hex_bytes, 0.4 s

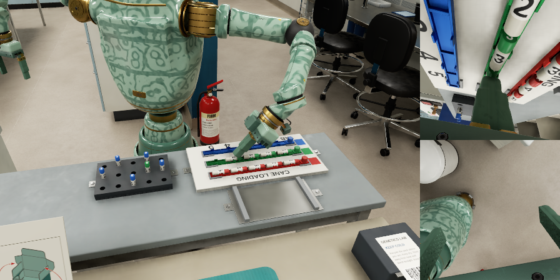R -735 492 1140, 0 100 0, -92 0 40, 110. L 81 565 742, -63 76 -14, 21 0 -98, 0. Base. Camera 1457, 0 57 82, 100 0 0

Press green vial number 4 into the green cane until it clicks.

80080080080080080000074680A6E68017DA820FFF8017FF7FD
